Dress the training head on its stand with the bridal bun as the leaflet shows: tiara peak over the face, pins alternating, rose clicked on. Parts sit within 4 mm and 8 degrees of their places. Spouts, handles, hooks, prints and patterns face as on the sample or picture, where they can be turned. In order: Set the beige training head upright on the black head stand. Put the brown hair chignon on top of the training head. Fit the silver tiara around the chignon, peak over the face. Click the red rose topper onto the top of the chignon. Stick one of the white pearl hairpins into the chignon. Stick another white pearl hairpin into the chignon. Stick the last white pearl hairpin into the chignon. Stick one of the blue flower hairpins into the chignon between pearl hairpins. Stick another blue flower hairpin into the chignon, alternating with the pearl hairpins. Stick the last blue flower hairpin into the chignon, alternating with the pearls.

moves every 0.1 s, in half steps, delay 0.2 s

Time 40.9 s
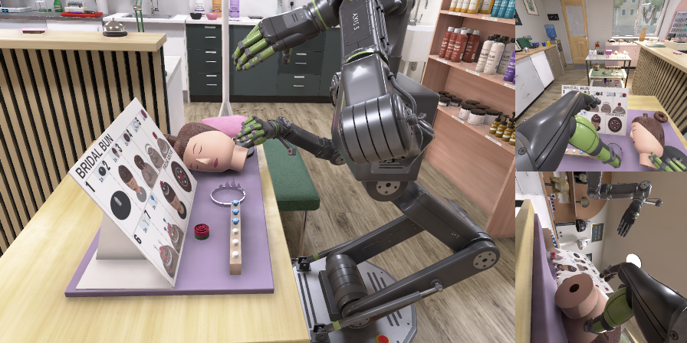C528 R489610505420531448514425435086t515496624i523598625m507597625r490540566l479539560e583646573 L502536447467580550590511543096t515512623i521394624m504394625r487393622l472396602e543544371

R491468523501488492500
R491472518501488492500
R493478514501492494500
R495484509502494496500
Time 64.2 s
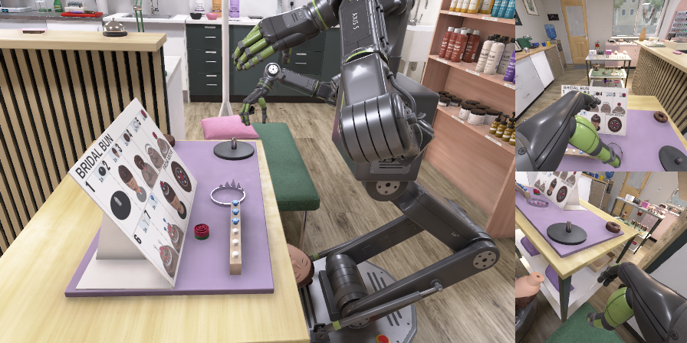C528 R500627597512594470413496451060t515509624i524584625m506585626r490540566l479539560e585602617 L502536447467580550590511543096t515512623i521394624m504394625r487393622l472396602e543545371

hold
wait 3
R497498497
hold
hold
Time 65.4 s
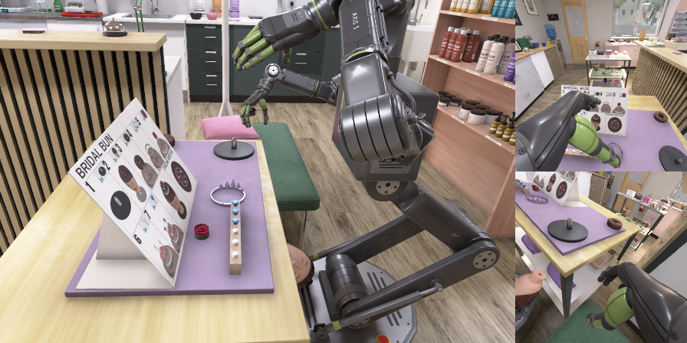C528 R501628596515594470412499452071t515504624i524590626m506590626r490540566l479539560e585602617 L502536447467580550590511543096t515512623i521394624m504394625r487393622l472396602e543545371

R521512494507504486500
R526514491510504484500
R531518490512506480500
R534520491514508479500
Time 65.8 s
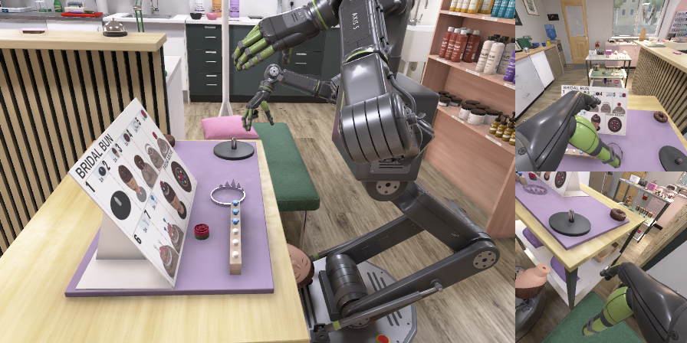C528 R505630596522594475411509454096t515491624i524603625m506603626r490540566l479539560e586601617 L502536447467580550590511543096t515512623i521394624m504394625r487393622l472396602e543545371

R534522491515510480500
R535524489513510481500
R537524488512510480500
R537524488513510481500
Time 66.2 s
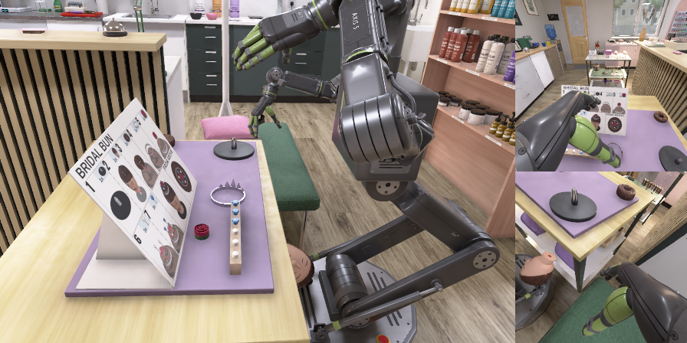C528 R513635594535592483411526462096t515491624i524603625m506603626r490540566l479539560e589600617 L502536447467580550590511543096t515512623i521394624m504394625r487393622l472396602e543545371

R537528485515510480500
R537528485513512481500
R539530484513512481500e516490500
R541532484513512481500
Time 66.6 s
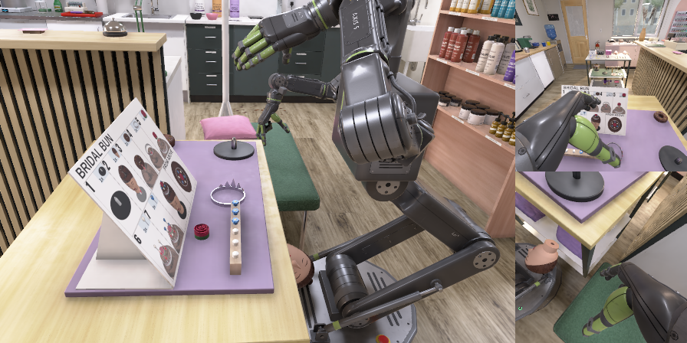C528 R522641592547588488414543472096t515491624i524603625m506603626r490540566l479539560e592600616 L502536447467580550590511543096t515512623i521394624m504394625r487393622l472396602e543545371

R540532483515514483500
R540532483513514484500e514520489
R540534480512514483500e513524487
R539534478513514484500
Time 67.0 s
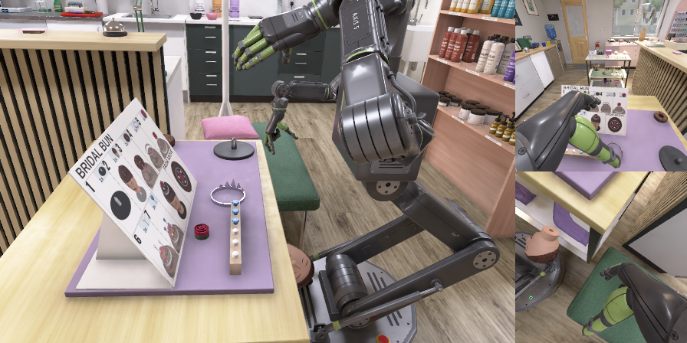C528 R531648589557582491418556486096t515491624i524603625m506603626r490540566l479539560e595598616 L502536447467580550590511543096t515512623i521394624m504394625r487393622l472396602e543544371

R538534480511514486500
R538536480510514487500
R536536478510516487500
R537536475510516487500
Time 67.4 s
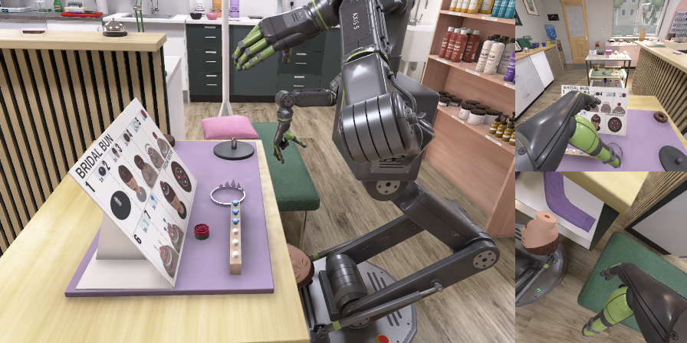C528 R540656585565575491424565500096t515491624i524603625m506603626r490540566l479539560e598601614 L502536447467580550590511543096t515512623i521394624m504394625r487393622l472396602e543544371

R535538474508516488500
R534538475510516490500
R531538475508516491500
R530538473508516491500
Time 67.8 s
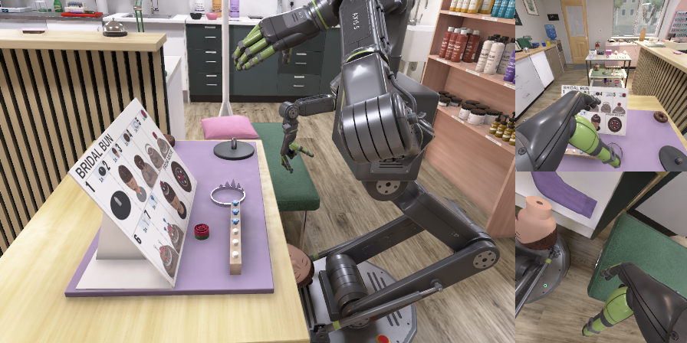C528 R549664579571570488432572513096t515491624i524603625m506603626r490540566l479539560e599602613 L502536447467580550590511543096t515512623i521394624m504394625r487393622l472396602e543544371

R527538470508518491500
R527538467508518494500e499516493
R525538467508518494500e496514495
R523538465508520494500e497522490
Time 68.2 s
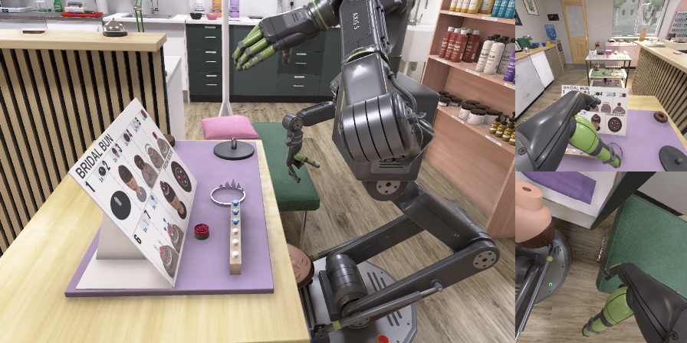C528 R555673573574565483440575526096t515491624i524603625m506603626r490540566l479539560e600606612 L502536447467580550590511543096t515512623i521394624m504394625r487393622l472396602e543544371

R518538465507520496500e504534479
R515538462507520496500
R512538461509522498500
R508538460507524499500
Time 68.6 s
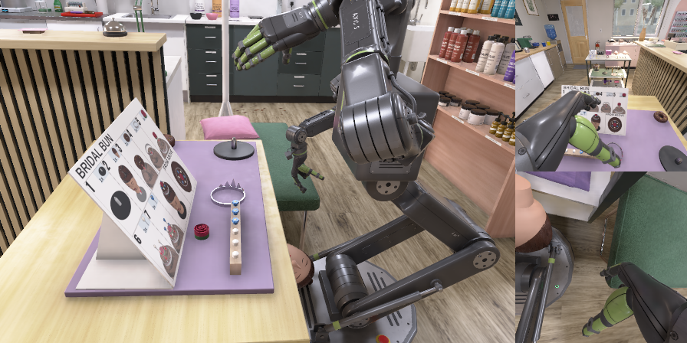C528 R560681565573564476447575539096t515491624i524603625m506603626r490540566l479539560e600611609 L502536447467580550590511543096t515512623i521394624m504394625r487393622l472396602e543544371

R503536456508524501500
R497534456508524501500
R493530457508522504500
R487528456509522505500
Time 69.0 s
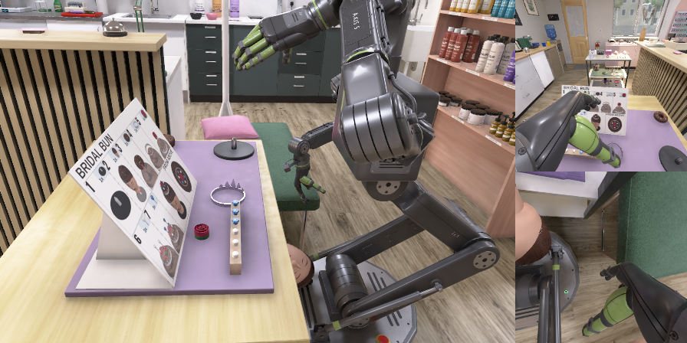C528 R561690556568565467456573552096t515491624i524603625m506603626r490540566l479539560e602621601 L502536447467580550590511543096t515512623i521394624m504394625r487393622l472396602e543544371

R482526456509524505500
R479524455508524506500
R475522456508522509500
R470518457509520511500
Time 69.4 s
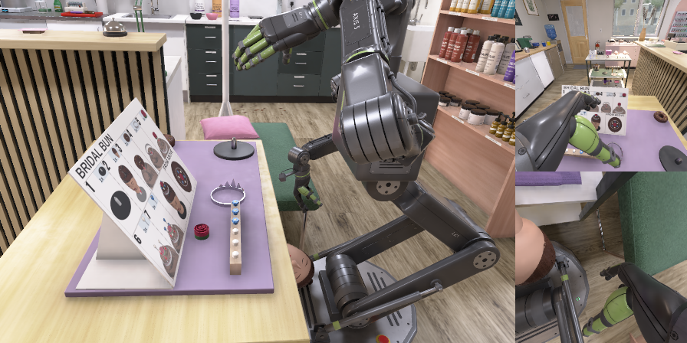C528 R558696546560570460464568564096t515491624i524603625m506603626r490540566l479539560e602630591 L502536447467580550590511543096t515512623i521394624m504394625r487393622l472396602e543544371

R466514458509518511500
R464512459509518514500
R461510462507518515500
R460510463507516515500
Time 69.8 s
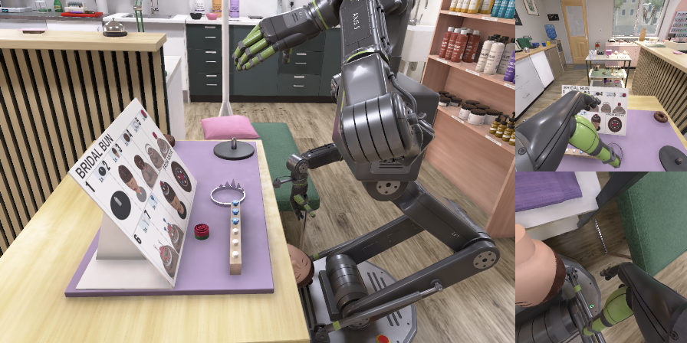C528 R551700537547577457469561573096t515491624i524603625m506603626r490540566l479539560e601638581 L502536447467580550590511543096t515512623i521394624m504394625r487393622l472396602e543544371

R458508464505514516500
R457504466505512516500
R457502466507512518500
R454502465505512519500
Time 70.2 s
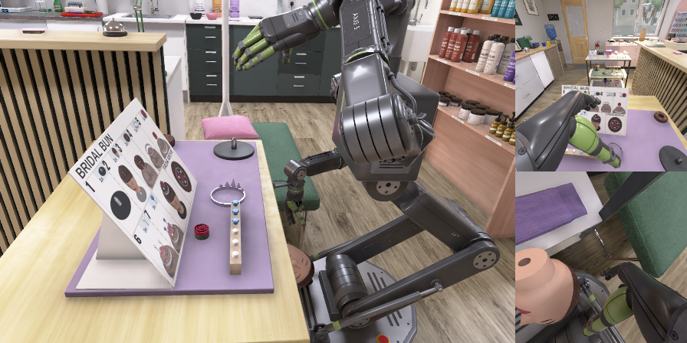C528 R542703529533583456471554579096t515491624i524603625m506603626r490540566l479539560e598643572 L502536447467580550590511543096t515512623i521394624m504394625r487393622l472396602e543544371

R453502468504510520500
R453500471504508520500
R457500473504508517500e481510480
R460498476503506516500
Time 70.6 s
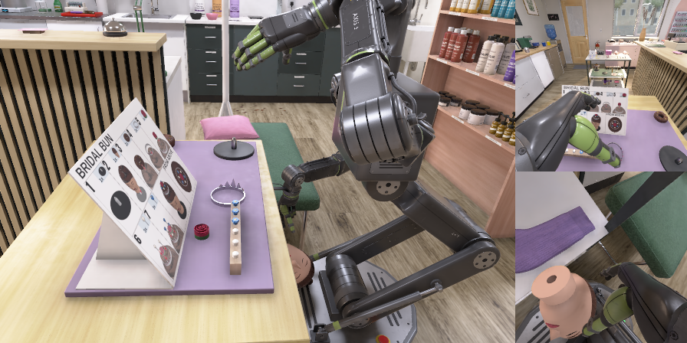C528 R531703521517589457471546584096t515491624i524603625m506603626r490540566l479539560e595647564 L502536447467580550590511543096t515512623i521394624m504394625r487393622l472396602e543544371

R466498481503504516500
R475498485500504513500
R481498490499502508500e490504498
R488498495501502504500e487502506
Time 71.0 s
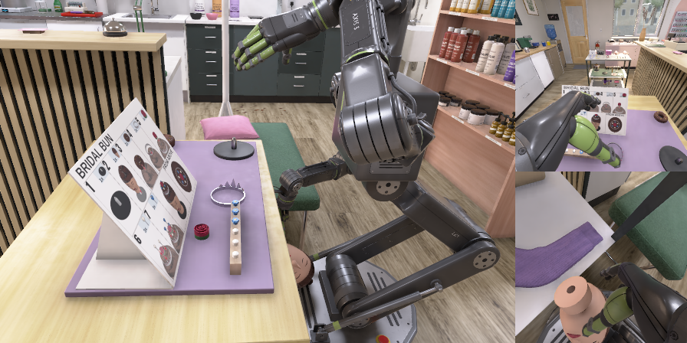C528 R523703517505591459469541586096t515491624i524603625m506603626r490540566l479539560e591649559 L502536447467580550590511543096t515512623i521394624m504394625r487393622l472396602e543544371

hold
R498500501
hold
hold
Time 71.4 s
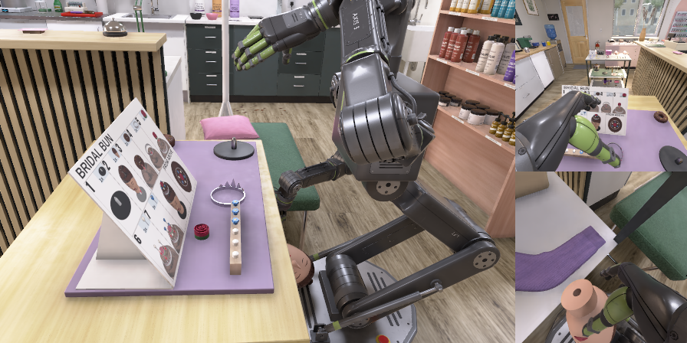C528 R520703515501591459469539587096t515491624i524603625m506603626r490540566l479539560e589649559 L502536447467580550590511543096t515512623i521394624m504394625r487393622l472396602e543544371

hold
hold
hold
R500500503
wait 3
R499506496497500503500
R497512490497500505500
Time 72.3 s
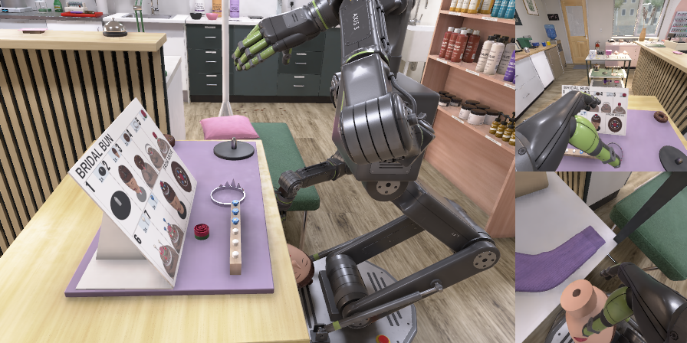C528 R520703516501591459469540586096t515491624i524603625m506603626r490540566l479539560e589649559 L502536447467580550590511543096t515512623i521394624m504394625r487393622l472396602e543544371

R494514487
R493516488498500501500
R493516488497500503500e490502500
R494516489e485502507
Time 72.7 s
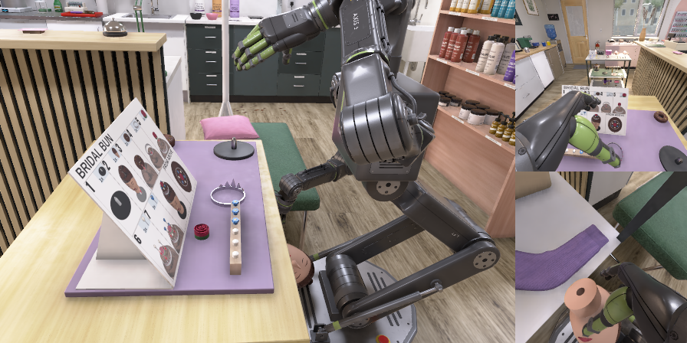C528 R519706513499590457468540586096t515491624i524603625m506603626r490540566l479539560e589649558 L502536447467580550590511543096t515512623i521394624m504394625r487393622l472396602e543544371

R492516491e481502505
R492516491e481502502
R494514492e486502499
R492512494
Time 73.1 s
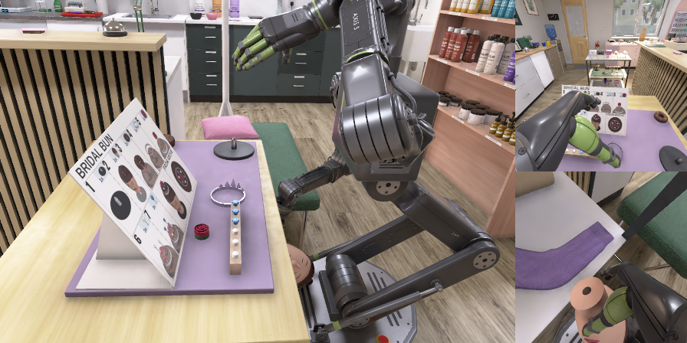C528 R518710511498590456468541585096t515491624i524603625m506603626r490540566l479539560e586650559 L502536447467580550590511543096t515512623i521394624m504394625r487393622l472396602e543544371

R495510494
R496508495
R496506495e490500500
R496508495e484500505
